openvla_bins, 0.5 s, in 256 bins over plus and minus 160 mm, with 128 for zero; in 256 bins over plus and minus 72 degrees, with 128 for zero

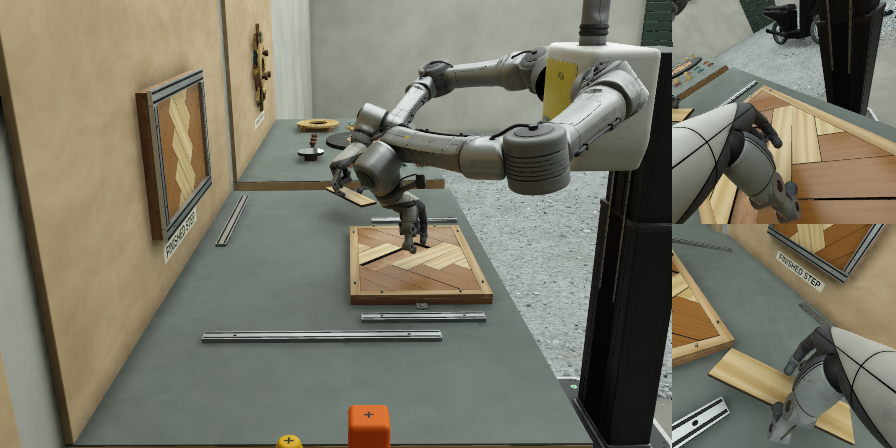R 43 -84 1816, 13 98 15, -87 19 -45, 26, tips 15 21 123, 17 77 124, 7 48 68, -11 46 60. L 184 51 1416, 21 96 18, -42 26 -87, 33, tips 14 -17 124, 16 -85 125, 7 -47 80, -11 -44 71. Base. Camera 579, -2 -95 -32

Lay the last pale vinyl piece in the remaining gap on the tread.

154 155 49 128 76 108 27 128 128 128 128 128 128 128 128 128 128 128 128 123 163 28 123 104 121 82 128 128 128 128 128 128 128 128 128 128 128 128 128 128 128
